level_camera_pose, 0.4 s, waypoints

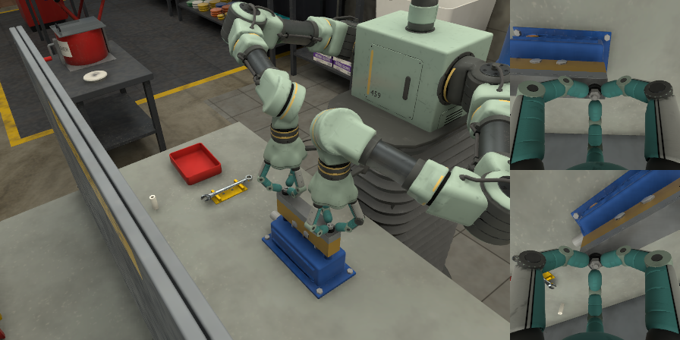R 31 614 725, 0 100 0, -48 0 -88, 18, tips 0 -17 132, 15 8 132, -15 9 132. L 115 616 598, 0 100 0, 92 0 -40, 19, tips 0 17 132, 15 -9 132, -15 -9 132. Base. Camera 777, -4 60 80, 100 7 0
R508654431500600500452500412018t500500500i500500500m500500500 L529654399500600500592500460019t500500500i500500500m500500500 B500500500

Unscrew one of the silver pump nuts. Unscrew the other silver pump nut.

R507653431500600500401500487019m500500499 L529654400500600500522500402019
